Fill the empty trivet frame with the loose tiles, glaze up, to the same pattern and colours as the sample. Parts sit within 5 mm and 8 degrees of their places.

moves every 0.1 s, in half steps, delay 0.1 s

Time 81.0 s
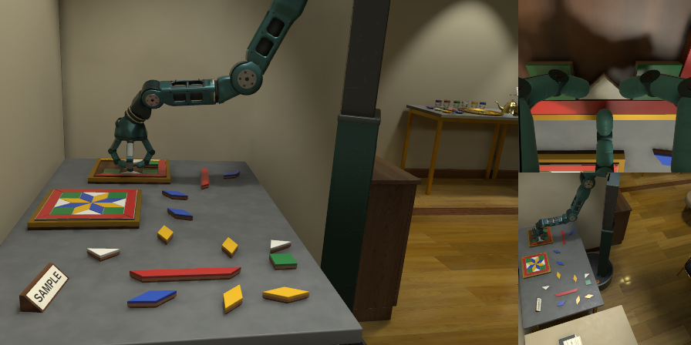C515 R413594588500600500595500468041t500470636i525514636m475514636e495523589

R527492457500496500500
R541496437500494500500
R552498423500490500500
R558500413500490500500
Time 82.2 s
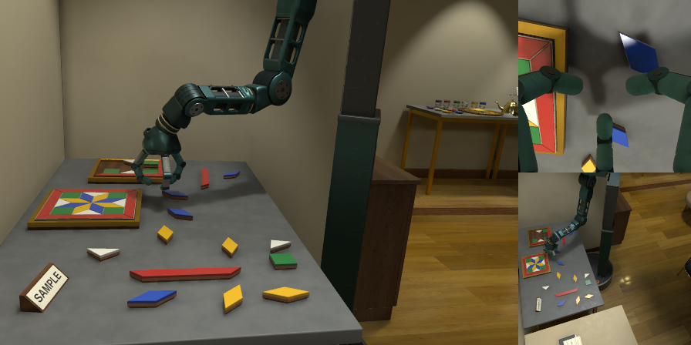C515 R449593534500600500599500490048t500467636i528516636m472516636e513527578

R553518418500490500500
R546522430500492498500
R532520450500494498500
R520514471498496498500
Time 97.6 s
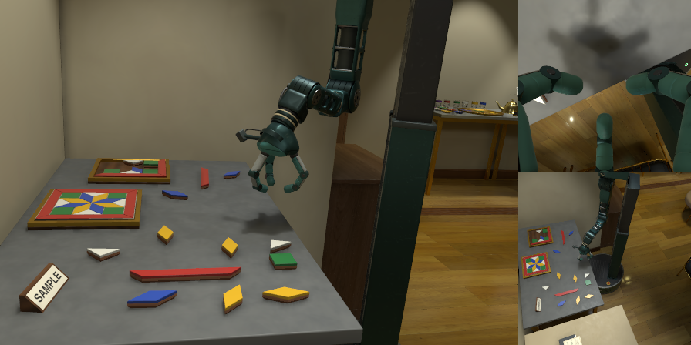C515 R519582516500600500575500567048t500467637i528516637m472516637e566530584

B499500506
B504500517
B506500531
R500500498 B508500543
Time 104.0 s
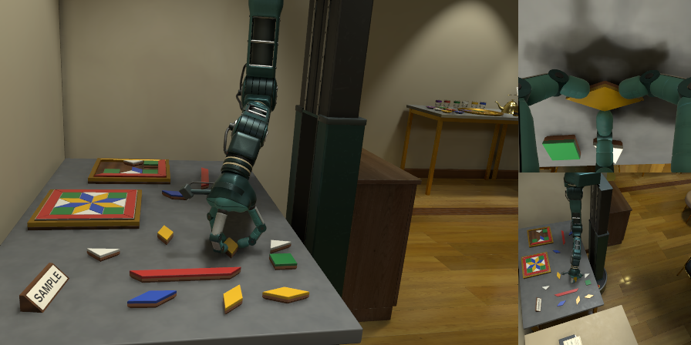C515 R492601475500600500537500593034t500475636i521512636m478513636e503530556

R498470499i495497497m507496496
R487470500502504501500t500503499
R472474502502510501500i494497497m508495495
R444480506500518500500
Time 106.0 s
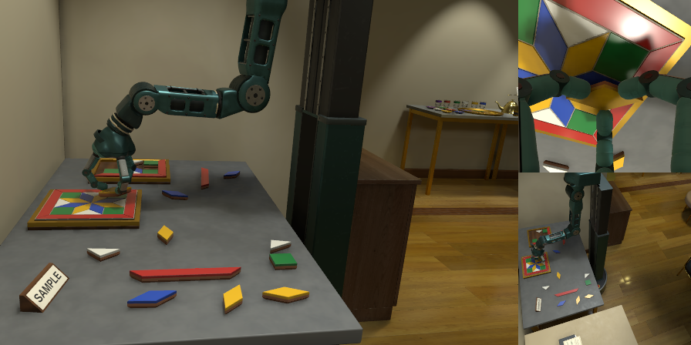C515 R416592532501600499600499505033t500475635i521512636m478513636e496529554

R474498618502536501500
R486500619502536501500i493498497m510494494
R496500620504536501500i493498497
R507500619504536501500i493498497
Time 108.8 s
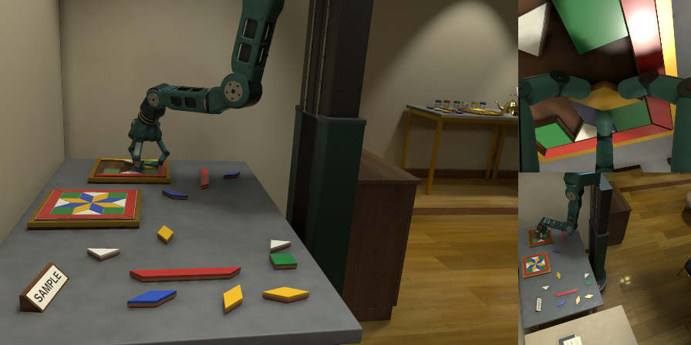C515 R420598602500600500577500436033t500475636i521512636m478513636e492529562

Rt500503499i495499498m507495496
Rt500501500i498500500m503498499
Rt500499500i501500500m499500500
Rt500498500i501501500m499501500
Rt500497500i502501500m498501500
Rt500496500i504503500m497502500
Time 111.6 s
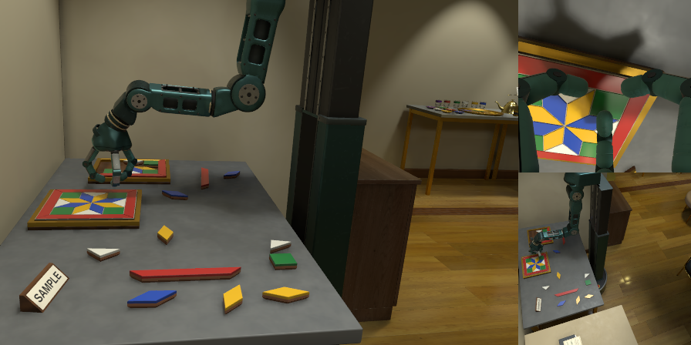C515 R414592535500600501600500499038t500473637i524514636m476514636e495529553

R544500386498464499500
R549502388498464499500
R543502388498466499500
R532500384498470499500
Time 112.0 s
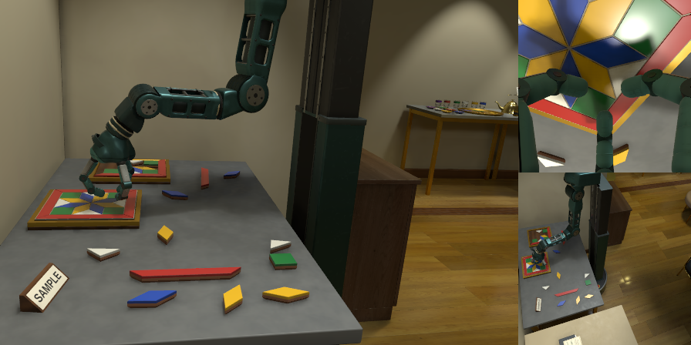C515 R424593510500600501596500527038t500473637i524514636m476514636e495529550

R523500379498472499500
R519500378498472499500
R517504378498474499500
R518512382498478499500
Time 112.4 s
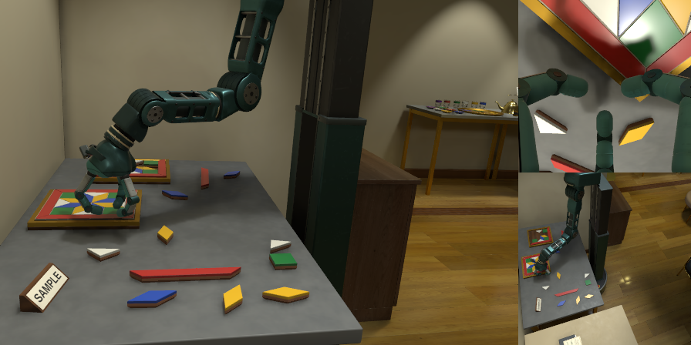C515 R429593483499600501588500547038t500472637i524514636m476514636e488526537

R516518394498480499500
R516522409498484499500
R510518434498490499500
R506514462498494499500
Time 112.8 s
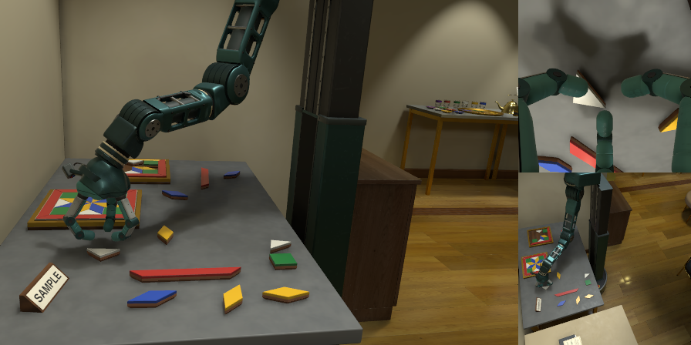C515 R432597461500600501581500559038t500472637i524514636m476514636e481520522

R503508484
hold
hold
hold
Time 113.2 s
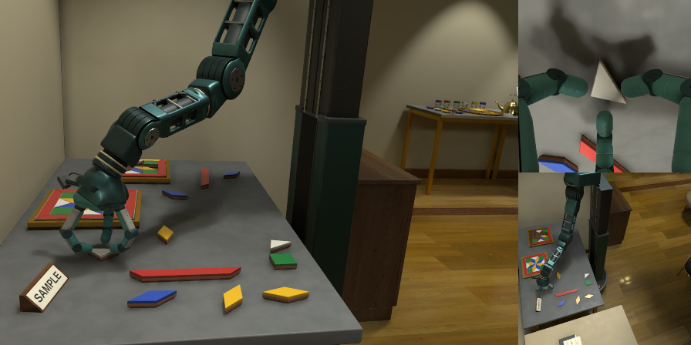C515 R433598457500600500580500560038t500472637i524514636m476514636e481519520

R500500500
R498506499t500506500i495497500m505497500
R498516499t500512500i490494500m510494500
R498516499t500502499i498499499m502499499
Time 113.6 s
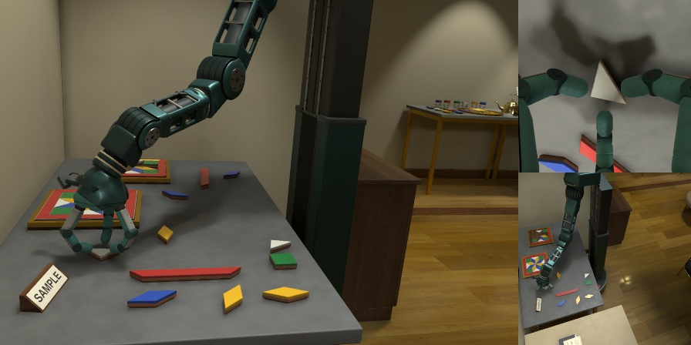C515 R433600457500600500580500560028t500478637i519511637m480511637e480518520

R498510499t500503498i496497497m505497497
Rt500504497i494497496m506497496
Ri493496497m507496497
Rt500505498i493496497m506496497
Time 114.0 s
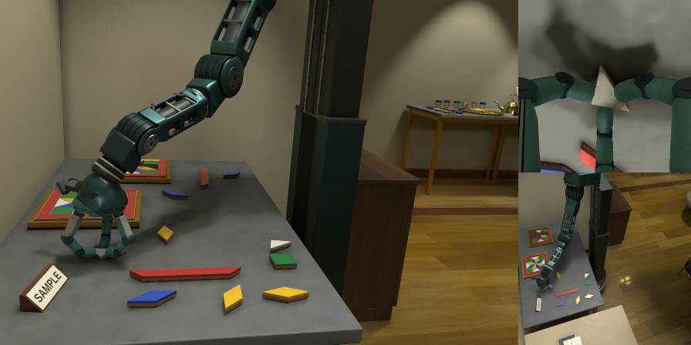C515 R432601457500600500580500560022t500481636i517510635m483510636e480517519

Rt500505497i493496496m507496496
Ri492496495m507496495
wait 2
R502496501
R502488501
R500478500
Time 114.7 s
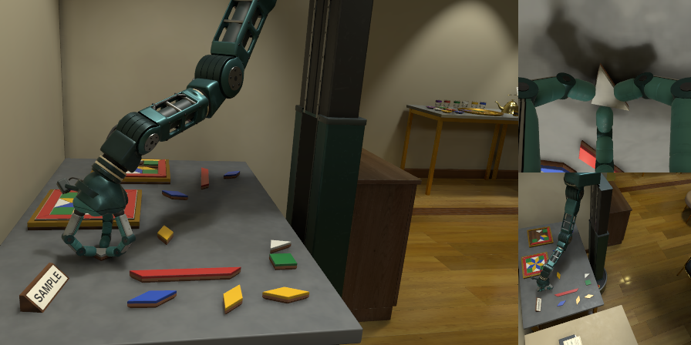C515 R433600457500600500580500560022t500481636i517510635m483510636e480518520

R499472502
R498470514500502500500
R495472530500506500500
R492478554500510500500
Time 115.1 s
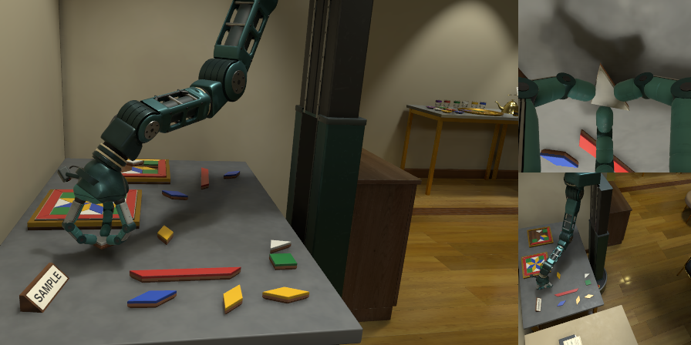C515 R432594461500600500581500558022t500481636i517510635m483510636e482521524

R489486576501512498500
R486494598500518500500
R485498610500522500500
R485500617500524500500
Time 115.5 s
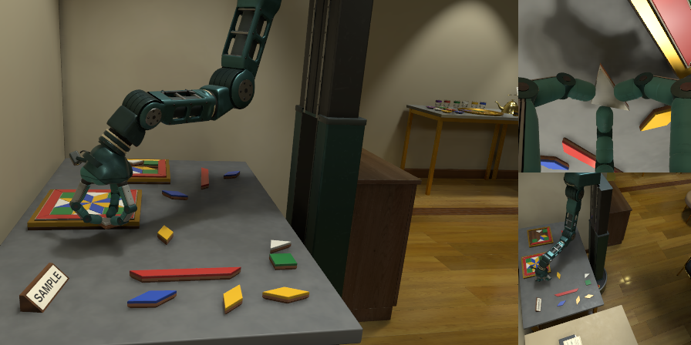C515 R429592481500600499588500547022t500481636i517510635m483510636e488527539

R483500616502526501500
R482502614502528501500
R478502611502530501500
R464500608502534501500
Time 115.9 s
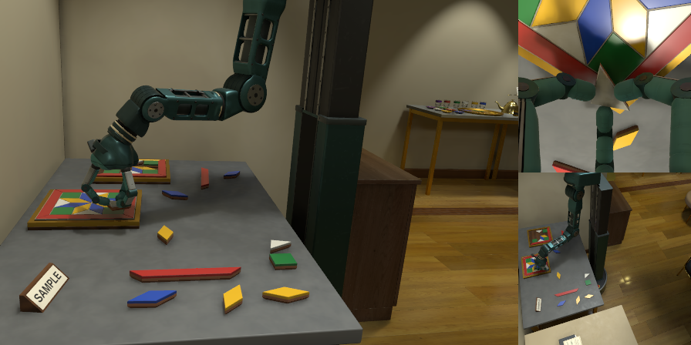C515 R424592509500600499597500524022t500481636i517510635m483510636e495529550

R452500607502536501500
R452502607501536498500
R458502608501536498500
R466500611502536501500
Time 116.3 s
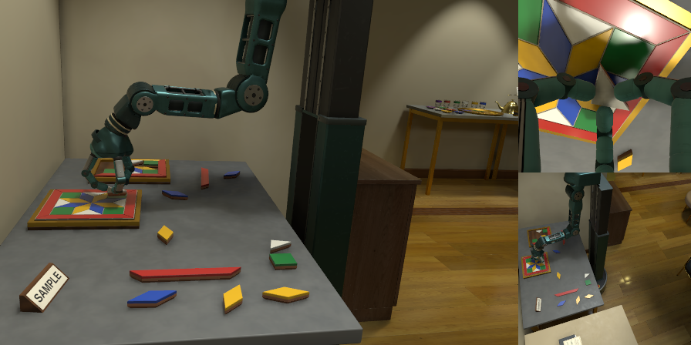C515 R416592530501600499600499500022t500481636i517510635m483510636e495529553

R476500612504536501500
R485500615502538501500
R491500617502538501500
R499500617502536501500
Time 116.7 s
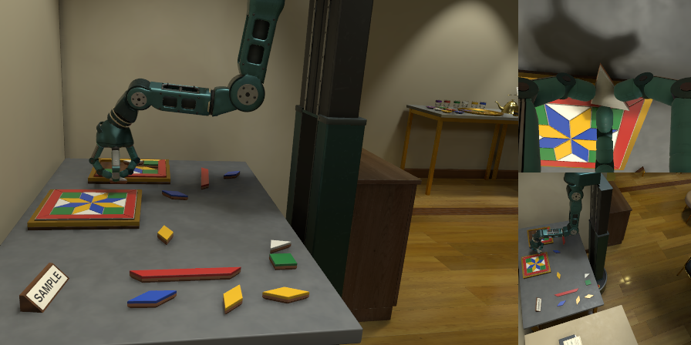C515 R412592556500600499596499472022t500481636i517510635m483510636e494529555

R506500615502536501500
R515500614502536501500
R523500614502536501500
R533502611503536499500
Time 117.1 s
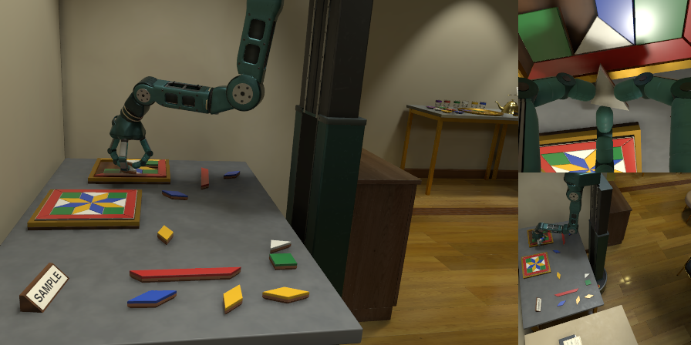C515 R415592581500600499584500447022t500481636i517510635m483510636e495529558

R538504606503536499500
R539506596502534501500
R534506580502528501500
R520506556503518499500
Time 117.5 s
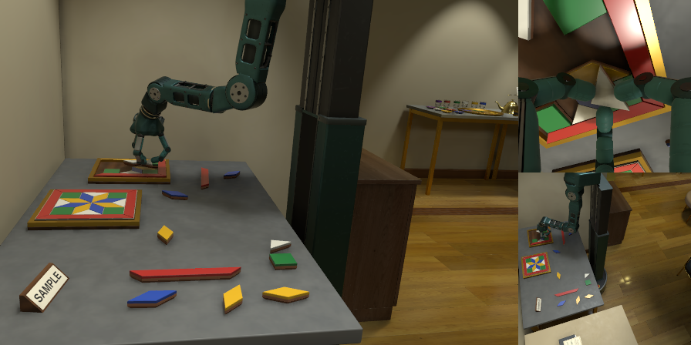C515 R424593602500600499568499427022t500481636i517510635m483510636e495529560

R508504536503510499500
R501502517
R498500506502502501500
R500500500
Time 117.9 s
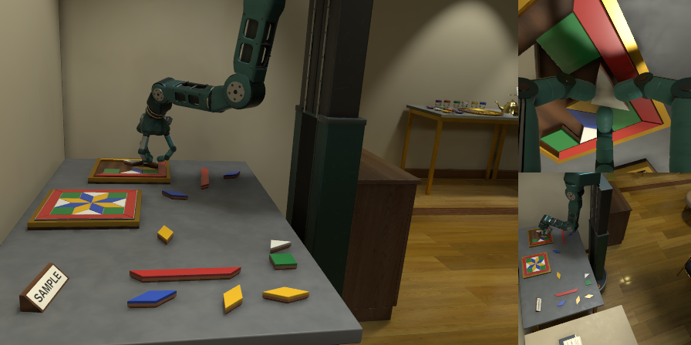C515 R425594607500600500565500424022t500481636i517510635m483510636e493529562

hold
hold
hold
R500502500
R502506501
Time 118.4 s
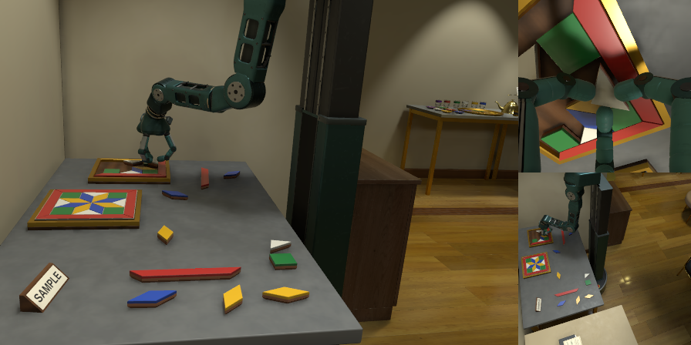C515 R425594607500600500565500424022t500481636i517510635m483510636e494529561

R502510501
R502514501
R500516500
R501514498
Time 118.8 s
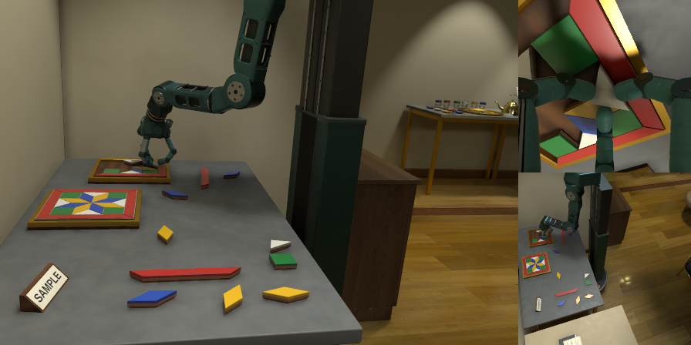C515 R425597607500600500565500424022t500481636i517510635m483510636e493529562

R501508498
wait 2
R500500500
Rt500504498i494497497m506497497
R498500499t500501499i498499499m502499499
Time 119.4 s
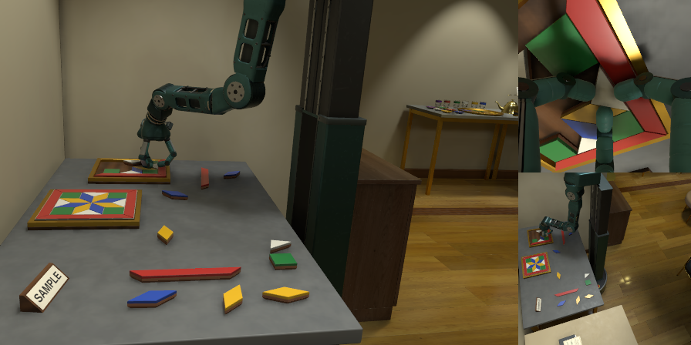C515 R425598607500600500565500424022t500481636i517510635m483510636e493529562

Rt500499500i501500500m499500500
R499500497t500498500i501501500m499501500
Rt500497500i502501500m498501500
Rt500496500i503502500m497502500
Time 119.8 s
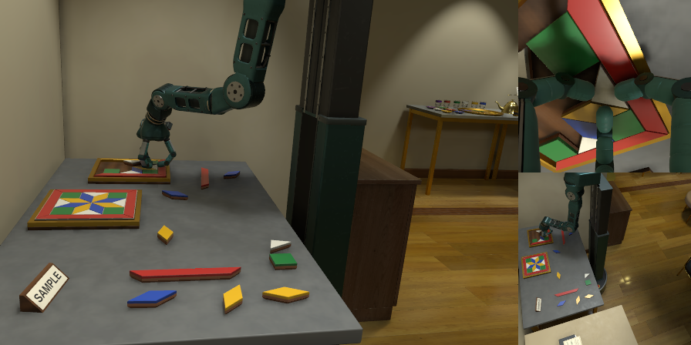C515 R425598606500600500565500424026t500478636i518511636m482511636e493529562

hold
Ri502501501m498501501
hold
hold
R500484500t500495500i505503500m495503500
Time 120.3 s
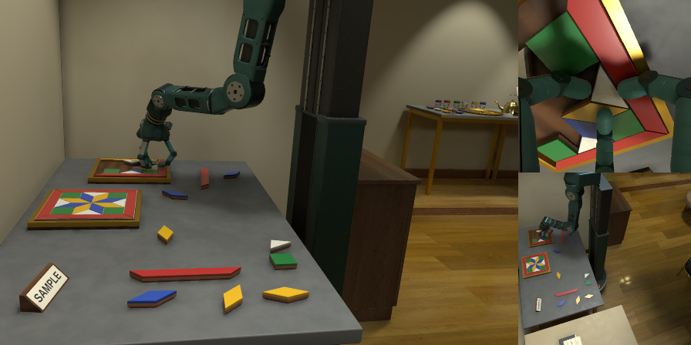C515 R425598606500600500565500424031t500476636i521512636m480512636e493529562

R501470498t500490503i510506504m488507504
R502474488498498499500t500488508i512507509m487508509
R496486472498496499500t500490509
R481492446500494500500i505503505m496502505
